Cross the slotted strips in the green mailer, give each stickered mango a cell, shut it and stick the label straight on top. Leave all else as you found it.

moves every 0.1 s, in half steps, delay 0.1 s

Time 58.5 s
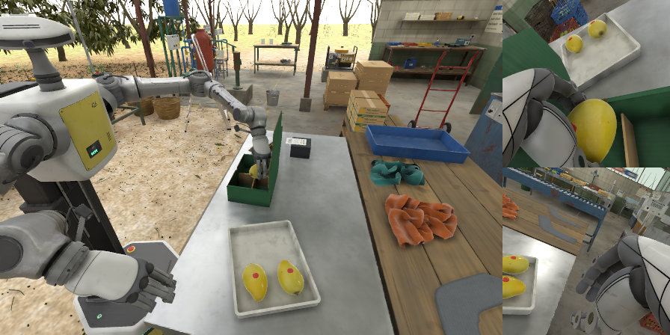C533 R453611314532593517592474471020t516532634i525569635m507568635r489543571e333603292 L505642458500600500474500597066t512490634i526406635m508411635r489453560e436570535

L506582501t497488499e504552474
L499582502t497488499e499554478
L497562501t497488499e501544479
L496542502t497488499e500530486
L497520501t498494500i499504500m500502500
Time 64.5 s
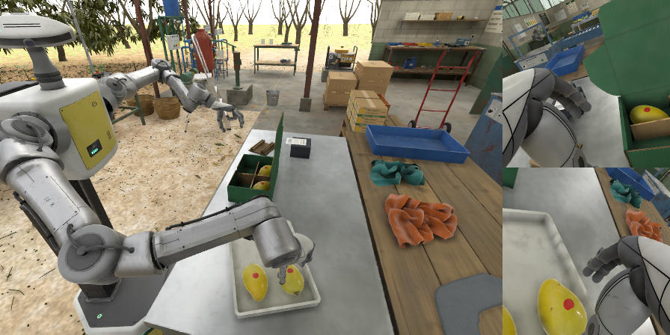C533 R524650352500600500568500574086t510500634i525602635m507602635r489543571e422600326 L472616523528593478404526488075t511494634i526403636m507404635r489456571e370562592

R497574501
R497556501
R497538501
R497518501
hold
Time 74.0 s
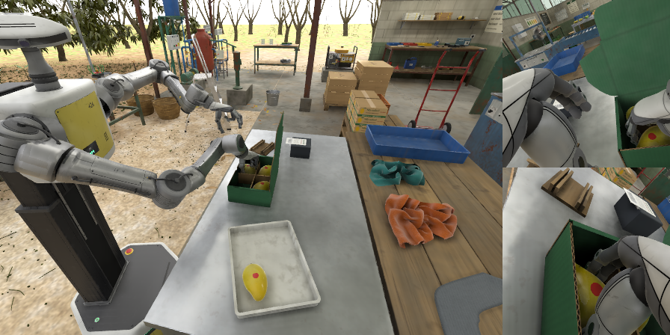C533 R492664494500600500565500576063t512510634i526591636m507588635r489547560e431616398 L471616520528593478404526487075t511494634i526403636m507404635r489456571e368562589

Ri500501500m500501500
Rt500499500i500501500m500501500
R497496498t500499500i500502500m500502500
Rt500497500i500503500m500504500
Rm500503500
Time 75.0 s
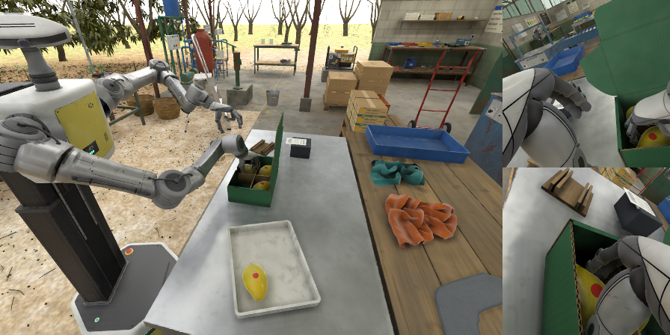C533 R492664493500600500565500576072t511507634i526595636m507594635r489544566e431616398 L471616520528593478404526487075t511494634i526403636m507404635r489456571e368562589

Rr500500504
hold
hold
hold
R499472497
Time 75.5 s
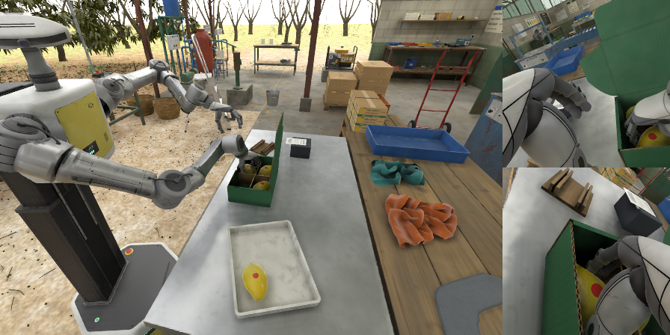C533 R492664493500600500565500576072t511507634i525595636m507594635r489544570e431616398 L470616520528593478404526487075t511494634i526403636m507404635r489456571e368562589

R499446497
R497420498i500499500
R495412492t500498500i500501500m500503500e524460491
R494422472t499495500i500505500m500506500r500500501e524468473
R491442447t499493500i500507500m500507500
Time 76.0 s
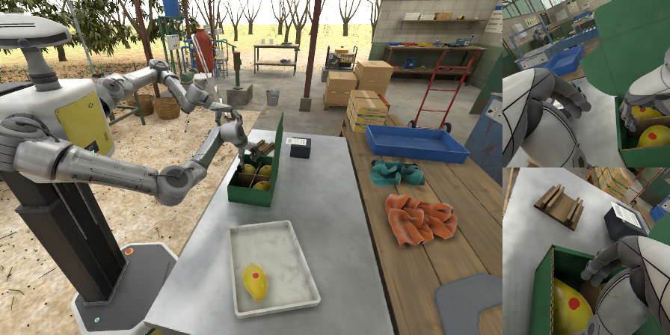C533 R492646491501600500565499576075t511505634i525597636m507597635r489544570e435609394 L470616520528593478404526487075t511494634i526403636m507404635r489456571e368562589

R488468417t499495500
R485486394
R483496376
R479498367499502502500
R479496362
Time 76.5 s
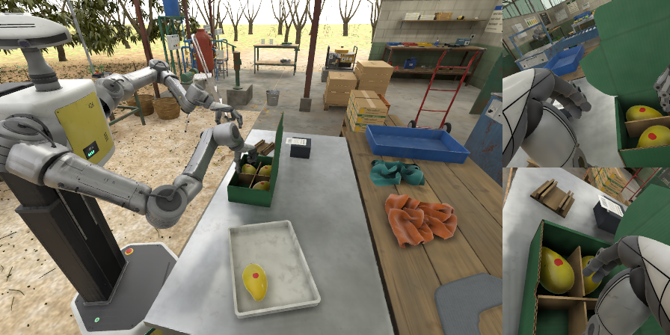C533 R488641464501600501566499575085t510500634i525602636m507601635r489544571e434614368 L471616520528593478404526487075t511494634i526403636m507404635r489456571e368562589

R481498361
R483498360e466498380
R485498361e461490381
R489496362
R495496360499502502500
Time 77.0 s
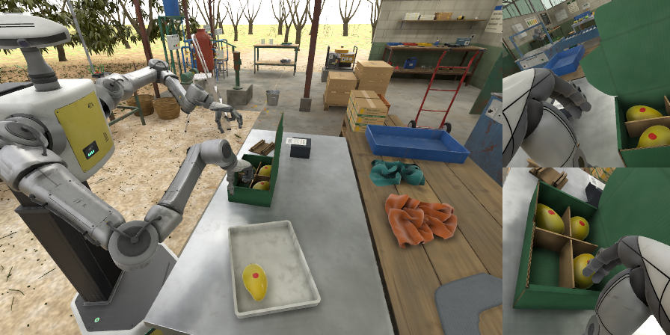C533 R484641429501600500566499575085t510500634i525602636m507601635r489544571e424614337 L470616520528593478404526487075t511494634i526403636m507404635r489456571e368561589

R505496359
R512498359
R517498362
R522496363
R523494364
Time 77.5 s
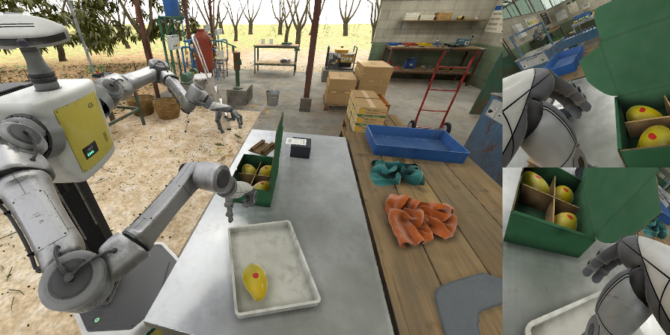C533 R488640393500600500567500575085t510500634i525602636m507601635r489544571e410607313 L470616520528593478404526487075t511494634i526403636m507404635r489456571e368561589

R524496367500502500500
R523496364
R524496367
R521496374
R520496388499502502500
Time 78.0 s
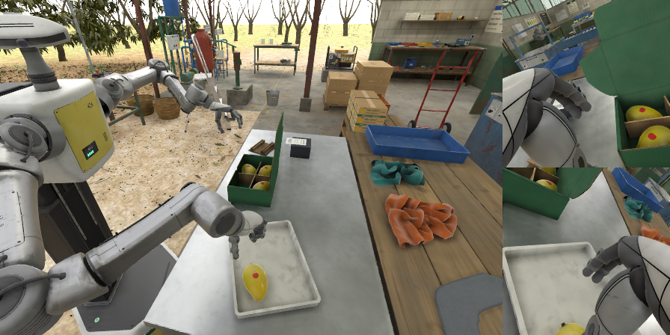C533 R494639359500600501567499574085t510500634i525602636m507601635r489544571e400597301 L470616519528593478404526487075t511494634i526403636m507404635r489456571e368561589

R514496412
R509496440
R504498472
hold
R497498501498500499500
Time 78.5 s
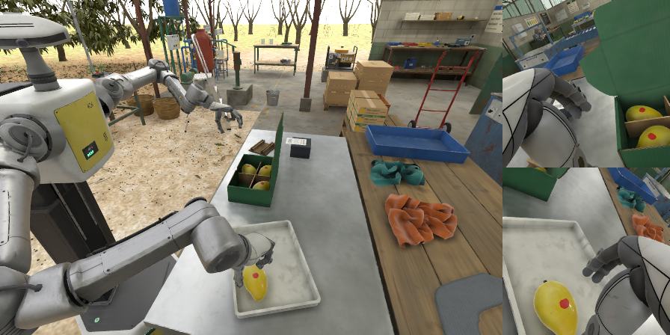C533 R497639345500600501568500574085t510500634i525602636m507601635r489544571e398594299 L471616519528593478404526487075t511494634i526403636m507404635r489456571e368562589

hold
R498500503
R502514515
R505534529500498500500
R506556532
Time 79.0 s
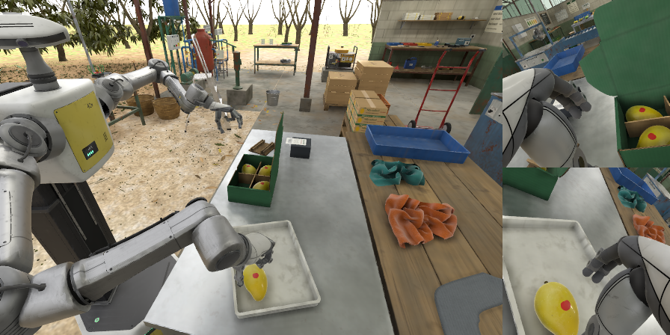C533 R498642348500600500567500574085t510500634i525602636m507601635r489544571e400596300 L470616519528593478404526487075t511494634i526403636m507404635r489456571e368561589

R505570529
R502578515
R499576506
R497560501
R497540501
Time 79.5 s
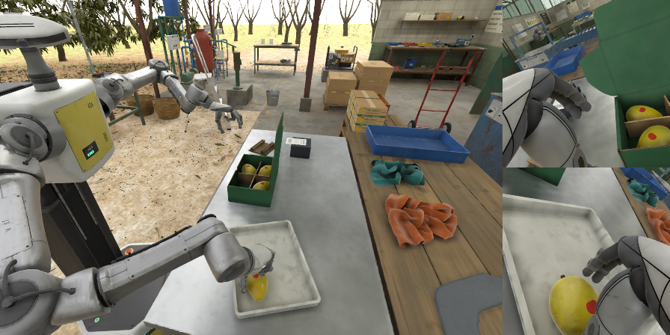C533 R499661352500600500567500574085t510500634i525602636m507601635r489544571e400606305 L471616519528593478404526487075t511494634i526403636m507404635r489456571e368561589

R498520499
hold
hold
Rt500502500i500499500m500498500
Rt501505500i500495500m500494500
Rt501508500i500492500m500491500
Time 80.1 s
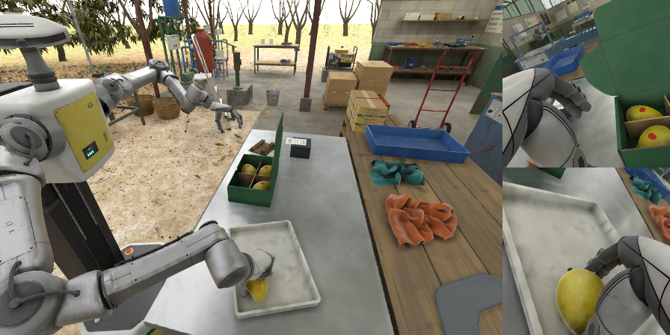C533 R499664352500600500567500574082t511502634i525600636m507599635r489544571e400608306 L470616520528593478404526487075t511494634i526403636m507404635r489456571e368561589

Rt502510500i500490500m500489500
Rt502511500i500489500m500489500
Rt500499500i500489500m500489500
Rt500503500i500499500m500501500
Rt500510500i499499500m500501500r500500498
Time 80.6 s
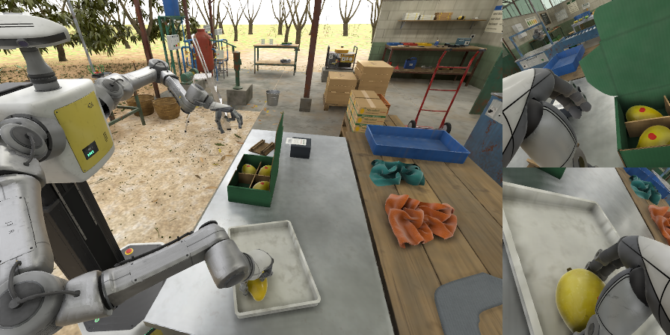C533 R499664352500600500567500574067t511505634i526589636m507587635r489544571e400608306 L471616519528593478404526487075t511494634i526403636m507404635r489456571e368561589

Rt501518500i499499500m500501500r500500497
Rt501515500m499496499r500500497
Rt500513500i500491500m499492499r500500497
Rt500511499m500491498r500500497
Rt500511499m500492499r500500497
Rt500512499r500501497
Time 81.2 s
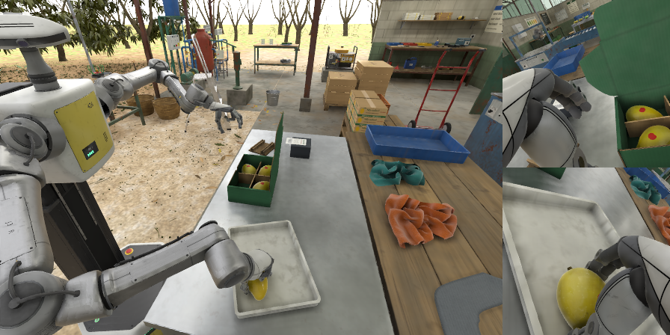C533 R499664352500600500567500574063t512511634i526592636m507588635r489544566e400608306 L471616519528593478404526487075t511494634i526403636m507404635r489456571e368561589

Rt500512499m500494499r500501497
Rt500513499m500495499r500501497
Rt500513499r500501497
R497498501t500512499
R496498502t500512499r500501498
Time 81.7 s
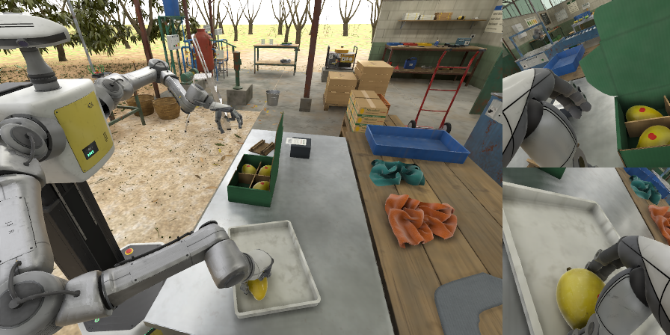C533 R499664352500600500567500574062t512511634i526591636m507588635r489545562e400608306 L471616519528593478404526487075t511494634i526403636m507404635r489456571e368561589

Rt500512499r500501499
Rt500512499
Rt500512499
Rt500512499
R498484499t499512499i499493499
R498460499t499512499
R499432502t499512499
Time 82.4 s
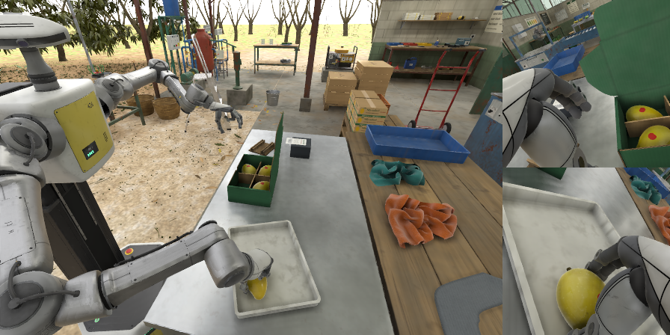C533 R498662352500600500567500574062t512511634i526591636m507588635r489546560e400606305 L471616519528593478404526487075t511494634i526403636m507404635r489456571e368561589

R499414506t499512499
R496412526500498500500t499512499
R492426551t499512499
R489444583t499512499
R487454608t499512499
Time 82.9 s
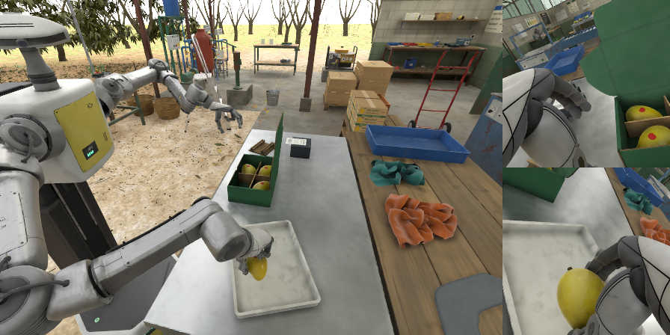C533 R498643359500600500566500575062t512511634i526591635m507588635r489546560e404600304 L470616519528593478404526487075t511494634i526403636m507404635r489456571e368561589

R484460624t499512499
R483458630t499512499
R482460632t499512499
R482464632t499512499
R483474633501498498500t499512499
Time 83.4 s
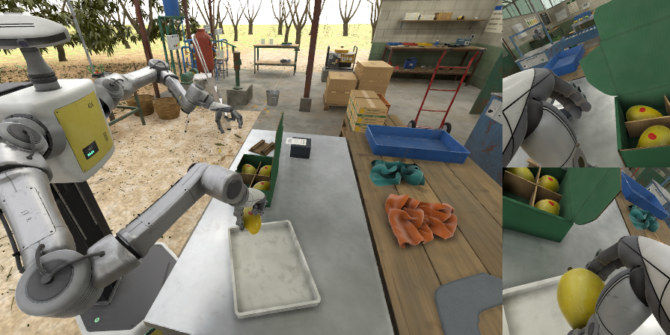C533 R494633392500600500567500575062t512511634i526591635m507588635r489546560e416602317 L471616520528593478404526487075t511494634i526403636m507404635r489456571e368561589

R482484635t499512499
R481494637t499512499
R481502637t499512499
R482510635t499512499
R483514633t498512499
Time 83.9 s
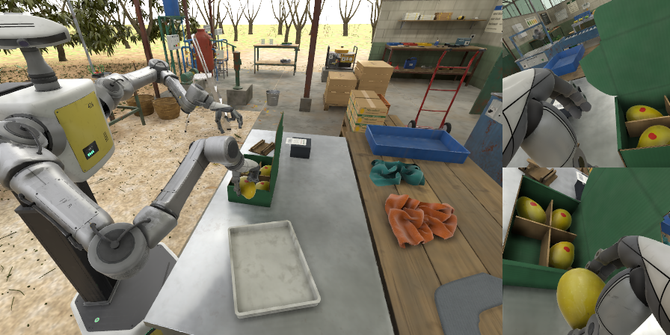C533 R490632428500600500566500575062t512511634i526591635m507588635r489546560e429607340 L471616520528593478404526487075t511494634i526403636m507404635r489456571e368561589

R483516630503498499500t498512499
R483516622t498512499
R485512599t498512499
R489508571t498512499
R493504538t498512499
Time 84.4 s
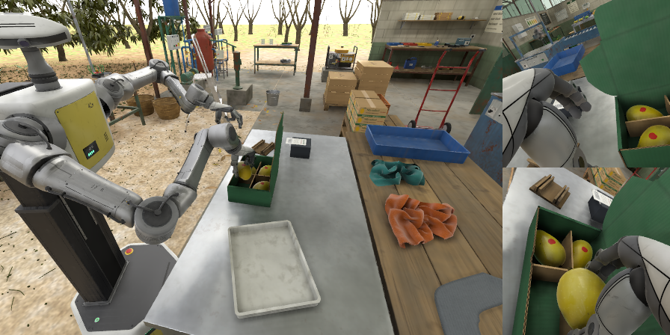C533 R487636459500600500565500576062t512511634i526591635m507588635r489546560e435611363 L471616520528593478404526487075t511494634i526403636m507404635r489456571e368561589

R496500514t498512499
Rt498512499
Rt498512499
Rt498512499
Rt498512499
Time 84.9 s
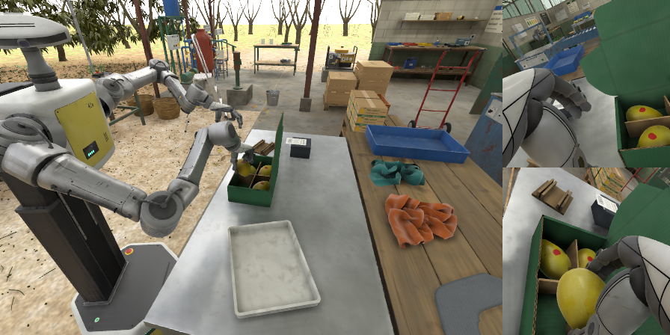C533 R486637463500600501565499576062t512511634i526591635m507588635r489546560e435611365 L471616520528593478404526487075t511494634i526403636m507404635r489456571e368561589

Rt498512499
R499496494t498512499
Rt498512499
Rt498512499
R497498498498500499500t497512499
Rt497512499
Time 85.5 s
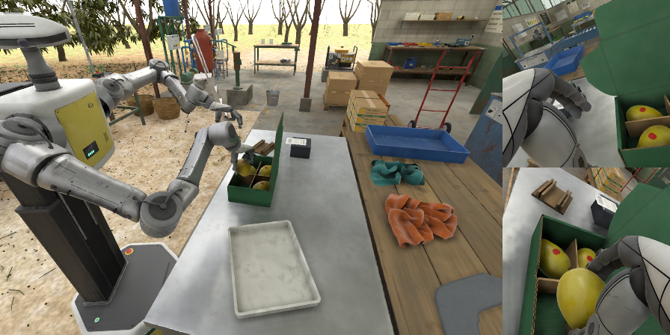C533 R486637462500600500565500576062t512511634i526591635m507588635r489546560e435611365 L471616520528593478404526487075t511494634i526403636m507404635r489456571e368561589

R497500498t497512499
R498524496t497512499
R497552498t497512499
R497574498t497512499
R497582498t497512499
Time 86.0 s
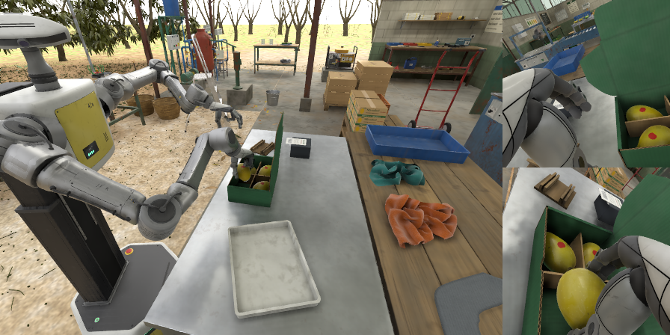C533 R486647462500600500565500576062t512511634i526591635m507588635r489546560e432616365 L471616520528593478404526487075t511494634i526403636m507404635r489456571e368561589

R497580498t497512499
R497574498t497512499e482528503
R498552496t497512499
R498530499t498509499i499495500m500496499
R498510499t499503500i500498500m500499500
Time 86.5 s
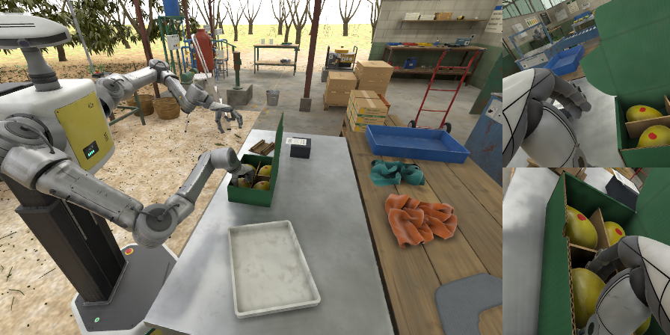C533 R486664462500600500565500576062t512511634i526591635m507588635r489546560e428623365 L471616520528593478404526487075t511494634i526403636m507404635r489456571e368561589

Rt500499500i500501500m500501500
R498498496
Ri500501500m500501500
Rt500499500i500501500m500501500
Rt500498500i500503500m500503500
Rt500497500i500504500m500504500
Ri500502500m500504500
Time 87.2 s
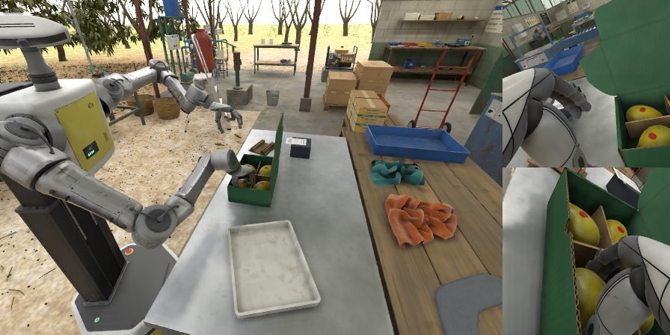C533 R486664462501600500565500576070t511507634i526595635m507591635r489546560e427623365 L471616520528593478404526487075t511494634i526403636m507404635r489456571e368562589

Rt500499500m500503500
Ri500499500
hold
hold
R498472499 L515482491503500499500t501495500i500503500m500503500
R498444499 L535462482506500499500t501494500i500504500m500505500
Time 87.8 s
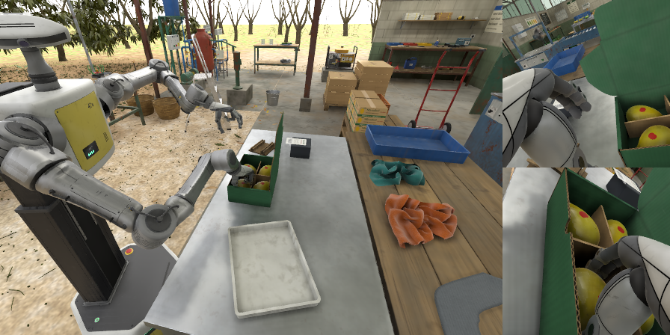C533 R486662462501600500565500576072t511506634i526595635m507594635r489546560e428623365 L472615519528593478404526487073t511494634i526404636m507404635r489456571e369562588

R498418499m500499500 L557440472511500497500t501494500i500504500m500505500
R494404499503502499500t500503500i500498500m499498500r500497511 L573426463514500497500t501495501i500504500m500505500
R476400501508514495500t501506500i500494500m499495500 L583414457515500495500t501495501i500504500m500505500
R456404503515526491500m500495500 L586410457518500494500i500504500m500505500
R440414505520534487500t501505500i500494500m500495500 L587406458518500494500t501497500i500505500m500505500e597472447
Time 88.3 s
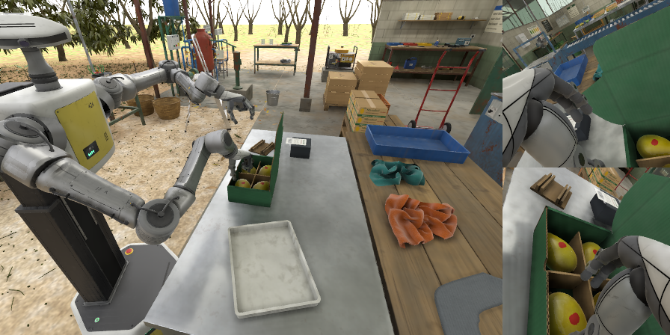C533 R482639463504600505572493569063t512511634i526590635m507590635r489543571e431618364 L491597511530595489405529491057t513485634i526410636m507413635r489456571e390560580

R436426508521536485500t500501500i500499500m500499500 L587408458516500493500t501497500i500505500m500505500
R445446508517530487500t500506500i500497500m500498500r500500499 L584414460515500495500t501497500i500505500m500505500
R462464507511522493500t500501500r501500500 L574424464514500497500t501496500i500505500m500505500
R481484505507512497500t500502500i500499500m500499500r501500500 L557440472510500495500t501496500i500505500m500505500
R491494499t500506500i499496500m500496500r500500499 L538460481508498495500t501496500i500505500m500505500
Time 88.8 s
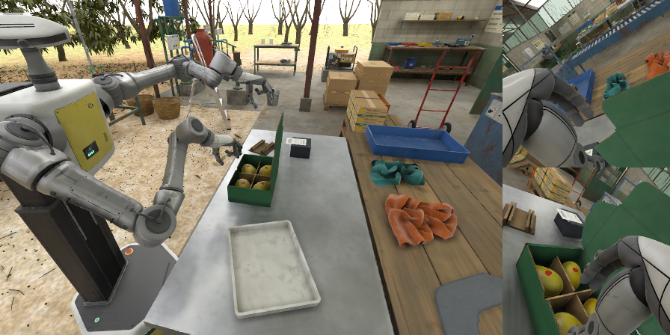C533 R472627465516597517584478549056t513514634i526587635m507587635r490543571e427625368 L512577502533594500406533495045t513480634i526418636m507420635r489456571e410552566

R497498498t500501500i499500500m500499500r499500500 L518478490t501496500i500506500m500505500
Lt501496500i500506500m500505500
Ri500502500m500502500r500500501 L498498499t501495500i500506500m500505500
Rt500498500 Lt501495500i500506500m500505500
Lt501495500i500506500m500505500
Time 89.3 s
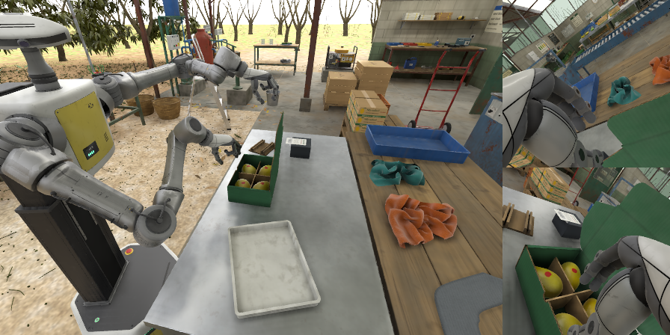C533 R471627465516597516584478549055t513516634i525587635m507587635r489543571e427625368 L514575501534594502406534495030t515474634i526427636m507428635r489456571e412552563

Lt501495500i500506500m500505500
L496496495t501495500i500506500m500505500
Lt501495500i500506500m500505500
Lt501495500i500506500m500505500
Lt501495500i500506500m500505500
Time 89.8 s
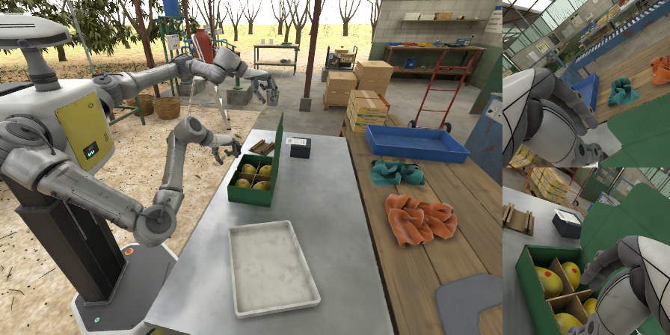C533 R471627465516597516584478549056t513515634i525587635m507587635r489543571e427625368 L514574501534594502406534495015t516467634i526436636m507435635r489456571e412552563

Lt501495500i500506500m500505500
Lt501495500i500506500m500505500
Lt501495500i500506500m500505500 B498503497
Lt501495500m500505500 B492512487
Lt501495500 B484524474
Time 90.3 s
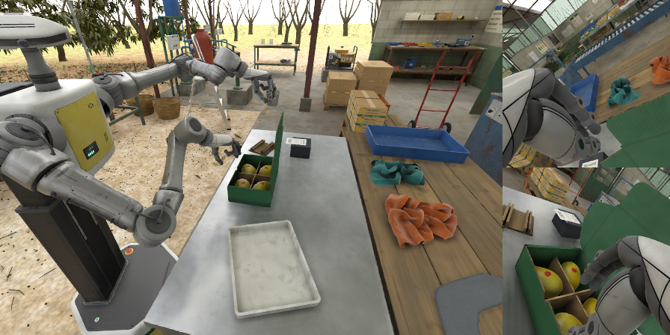C533 R471627464516597516585478547056t513515634i525587635m507587635r489543571e425625368 L514575500534594502406534496000t517459634i526444636m507443636r489456571e412552564

Lt501495500 B476537461
Lt500499499i499501499m500501499 B471546452
Lt500495498i499503498m500503498r500500499 B469551447
Lt501490496i498505497m500505497r500500497 B469551446
Lt500496499i500502499m500502499 B471547450
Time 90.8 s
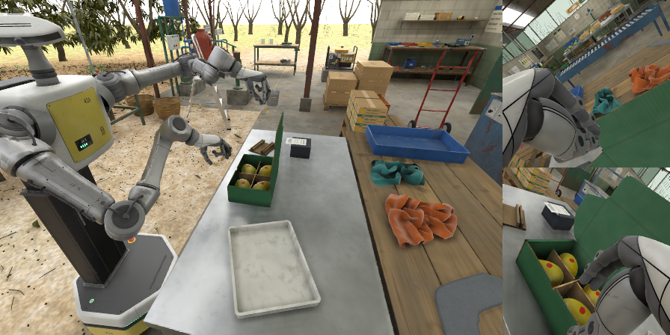C533 R458626463519597513592478533056t513515634i525587635m507587635r489543571e397625375 L507574491534594495407534512000t518456634i525445635m507446634r489456570e418551570

Lm500501500r500500497 B475540457
Lr500500497 B481529468
Lt500497499 B489516482
L497498493t500497499r500499498
Lt500497499
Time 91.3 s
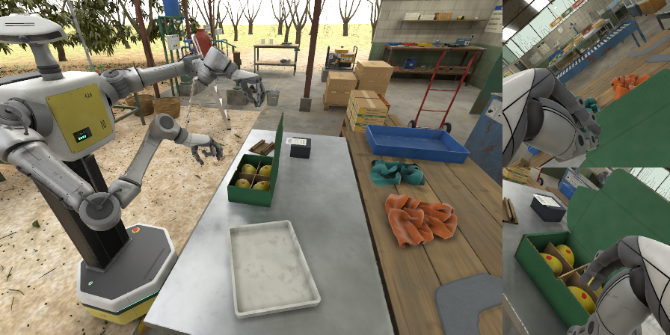C533 R452626463520597511595478523056t513515634i525587635m507587635r489543571e382625381 L503574486533594492408534521000t518456634i526445635m507446635r489456566e423552573

Lt500497499
Lt500497499
Lt500497499
Lt500497499
Lt500497499
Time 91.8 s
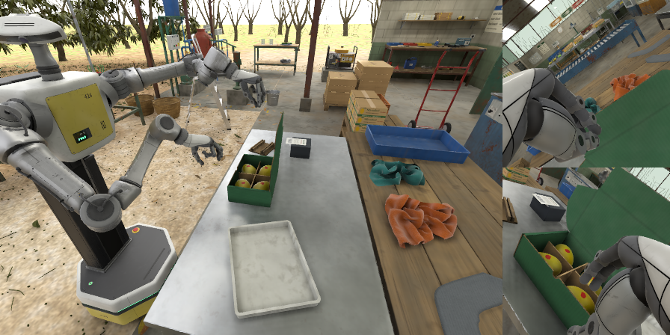C533 R452626463520597511595478523056t513515634i525587635m507587635r489543571e382625381 L503574486533594492408534521000t518456634i526445635m507446635r489455565e422551573

Lt500497499
Lt500497499
Lt500497499
Lt500497499
Lt500497499
Lt500497499
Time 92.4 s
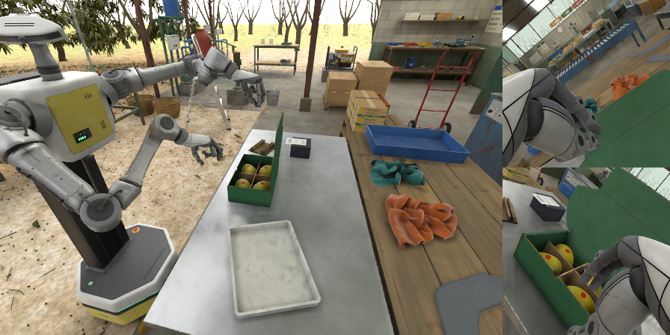C533 R452627463520597511595478523056t513515634i525587635m507587635r489543571e382625381 L503574485533594492408534521000t518456634i526445635m507446635r489455565e422552573

Re504504500 Lt500497499e503508495
Re509508501 Lt500497499e501510494
R498496499e511508502 L497496498t500497499e503512492
Re511508502 Lt500497499e503512492
Re511510502 Lt500497499e503514492
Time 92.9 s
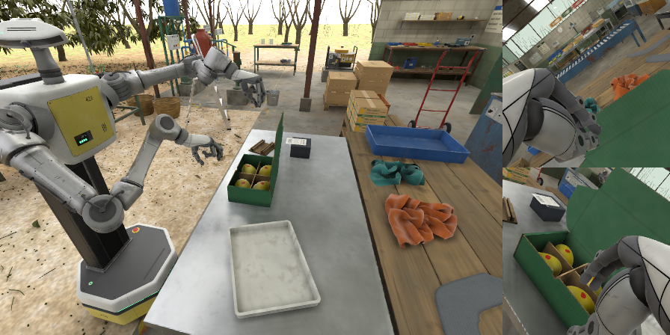C533 R452626463520597511595478523056t513515634i525587635m507587635r489543571e384626381 L503574485533594492408534521000t518456634i526445635m507446635r489455565e422553573

Re512514503 Lt500497499e503516492
Re515514502 Lt500497499e503516492
Re517514503 Lt500497499e502518489
Re517516503 L498496499t500497499e502520489
Re516516505 Lt500497499e502522489
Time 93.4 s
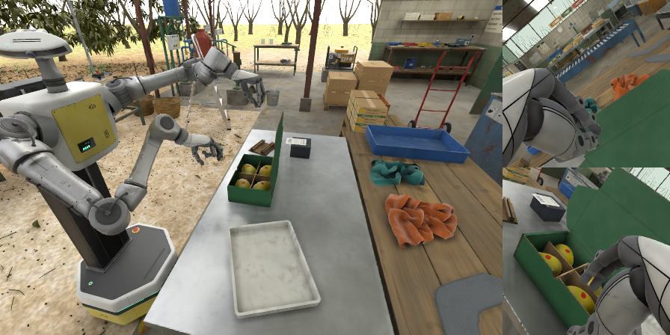C533 R452626463520597511595478523056t513515634i525587635m507587635r489543571e388630382 L503574485533594492408534521000t518456634i526445635m507446635r489455565e422557572

Re516516505 Lt500497499e502522489
Re518516504 Lt500497499e503522488
R497496498e518516504 Lt500497499e501524487
Re517516506 Le501526487
Re517516506 Le501524487
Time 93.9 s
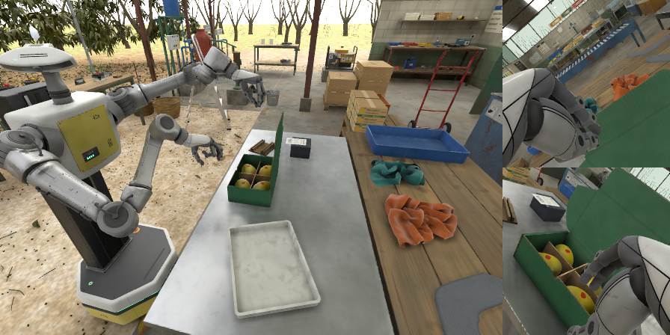C533 R452626463520597511595478523056t513515634i525587635m507587635r489543571e392635384 L503574485533594492408534521000t518456634i526445635m507446635r489455565e422563570

Re517516506 Le502526485
Re517516506 Le502526485
Re516516508 Le502526485
Re515514507 Le502524485
Re513514506 Le502524485
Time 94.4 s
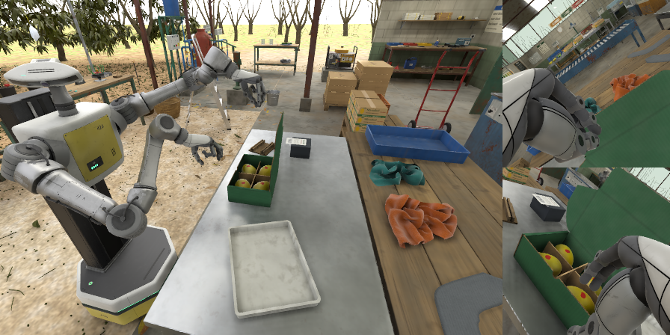C533 R452626463520597511595478523056t513515634i525587635m507587635r489543571e397639386 L503574485533594492408534521000t518456634i526445635m507446635r489455565e421569567

Re513512506 Le502522485
Re513512506 Le501522484
Re513514506 Le502524482
Re513514506 Le502526482
Re512514507 Le502524482
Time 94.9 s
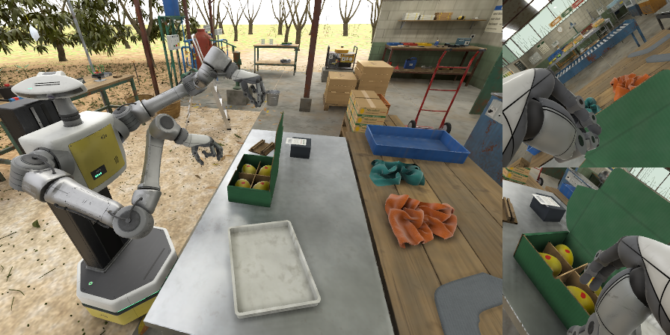C533 R452626463520597511595478523056t513515634i525587635m507587635r489543571e400642387 L503574485533594492408534521000t518456634i526445635m507446635r489455565e421574564

Re510512506 Le502524482
R498500499e510512506 L496498500e502522482
Re510512506 Le500522481
Re508512505 Le500520481
Re507508504 Le501516484
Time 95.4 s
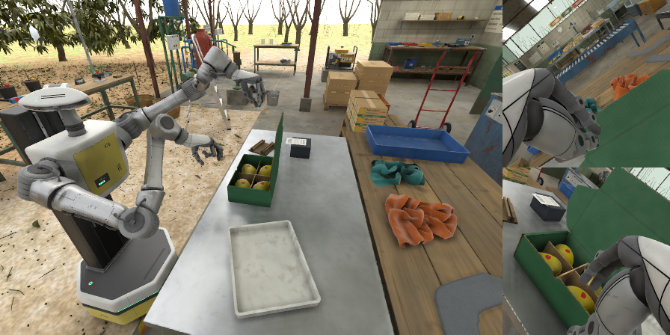C533 R452626463520597511595478523056t513515634i525587635m507587635r489543571e403644389 L503574485533594492408534521000t518456634i526445635m507446635r489455565e420580560

Re503508502 Le501514487
L497500498
R496500500e502506501 Le504510490
Re502506501
hold
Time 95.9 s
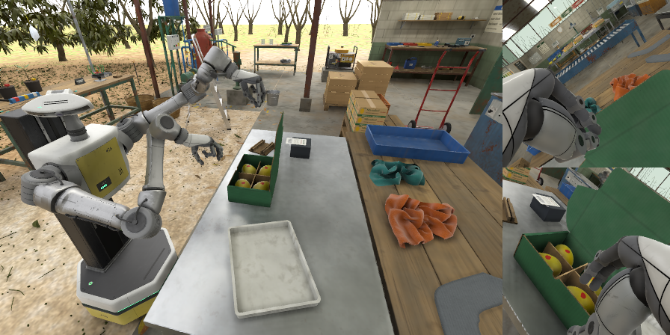C533 R452627463520597511595478523056t513515634i525587635m507587635r489543571e404645390 L503575485533594492408534521000t518456634i526445635m507446635r489455565e420582558

hold
hold
hold
hold
R513494480502504497500e495492474
R531490458507508493500e489486446
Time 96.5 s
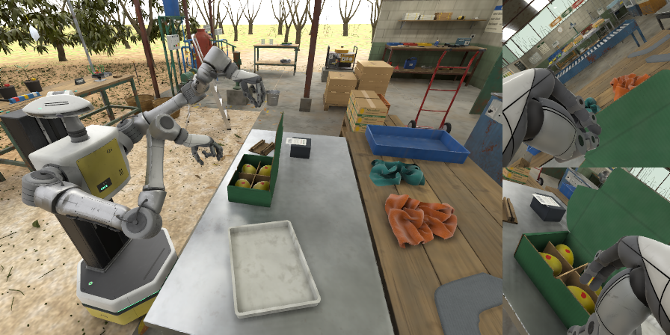C533 R452626463520597511595478523056t513515634i525587635m507587635r489543571e404645388 L503574485533594492408534521000t518456634i526445635m507446635r489455565e420582558

R548484434512512489500e481500436
R562480416517516484500e477516443
R571478405518520483500
R577478399519520481500 L500498500
R579476399519520481500 L520498498
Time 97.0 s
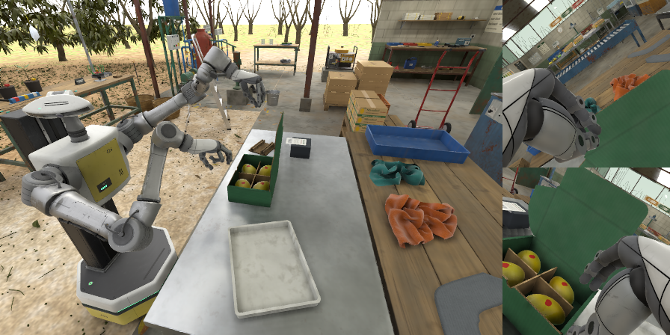C533 R468622443533592519593465507056t513515634i525587635m507587635r489543571e398647374 L503574485533594492408534521000t518456634i526445635m507446635r489455565e420582558

R577476399519520481500 L543498496
R572480406518520483500 L564500495
R564482415517520484500 L575500497
R549484436513516487500 L565500498501498498500
R532488456507510488500 L546500498
